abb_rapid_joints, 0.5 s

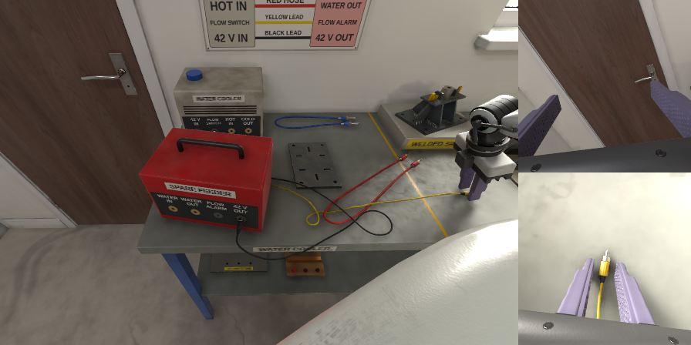R joints 106 103 -122 84 -115 79 107, 219 -742 870, -19 -34 -92, -87 49 0, 30. L joints 79 70 -11 137 -108 90 28, 424 291 1395, 98 -13 -15, -17 -93 -31, 128. Torso joints 395. Base. Head -29 46. Camera 140 -39 1365, 61 -34 -72, -48 -87 0
T_ROB_R: MoveAbsJ [106.4,103.3,-122.1,84.1,-115.1,79.4,107.0], vmax, fine, tool0;
T_ROB_R: g_MoveTo 30.1;
T_ROB_L: MoveAbsJ [78.7,70.4,-10.6,137.1,-107.8,90.2,28.0], vmax, fine, tool0;
T_ROB_L: g_MoveTo 128.0;
Set_torso [394.9];
Set_base [0.0,0.0,0.0];
Set_head [-29.0,46.0];

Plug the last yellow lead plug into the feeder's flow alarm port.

T_ROB_R: MoveAbsJ [106.2,103.2,-122.4,83.9,-115.0,78.7,106.9], vmax, fine, tool0;
T_ROB_R: g_MoveTo 0.0;
